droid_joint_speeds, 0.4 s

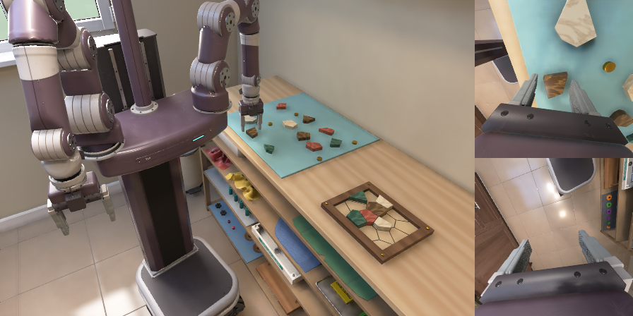R joints 31 -7 33 131 1 24 -17, 246 -301 1067, 0 0 -100, 26 96 0, 94. L joints 111 19 57 100 2 3 -140, -37 437 900, 0 0 -100, 44 90 0, 63. Torso joints 816. Base. Camera 886 -336 1645, -64 48 -60, 62 79 -2

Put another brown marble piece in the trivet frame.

[0.00, 0.06, -0.08, 0.05, 0.00, -0.03, 0.00, 0.00, 0.00, -0.02, 0.19, -0.19, -0.02, 0.01, 0.01, 0.33, 0.000, 0.000, 0.000, 0.000]
